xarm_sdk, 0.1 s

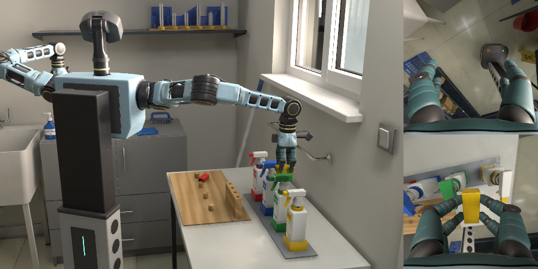R 69 -716 288, 0 1 -100, -95 -31 -1, 23, tips 18 -19 129, 19 20 131, -19 21 130, -19 -18 130. L 340 409 436, 0 0 -100, 0 -100 0, 112, tips 19 66 131, 19 -66 131, -19 -66 131, -19 66 131. Base. Camera -1424 -888 840, 91 30 -28, 31 -95 0
right.set_servo_cartesian([68.6, -716.3, 287.6, -179.5, 0.6, -71.9])
right.set_gripper_position(172)
right.move_thumb(18.2, -18.6, 129.5)
right.move_index(18.6, 20.2, 130.6)
right.move_middle(-18.6, 20.7, 130.4)
right.move_ring(-18.6, -18.1, 130.2)
left.set_servo_cartesian([340.4, 409.4, 436.1, 179.9, 0.1, 0.0])
left.set_gripper_position(850)
left.move_thumb(18.6, 66.1, 131.0)
left.move_index(18.6, -66.1, 131.0)
left.move_middle(-18.6, -66.1, 131.0)
left.move_ring(-18.6, 66.1, 131.0)
base.move(0.0, 0.0, 0.0)

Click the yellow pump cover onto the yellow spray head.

right.set_servo_cartesian([18.7, -756.6, 274.1, -180.1, 0.2, -66.4])
right.set_gripper_position(61)
right.move_thumb(18.3, 13.2, 111.7)
right.move_index(18.6, -27.1, 95.7)
right.move_middle(-18.6, -25.3, 97.1)
right.move_ring(-18.6, 26.5, 95.8)
left.set_servo_cartesian([340.3, 409.3, 436.2, 180.0, 0.1, 0.0])
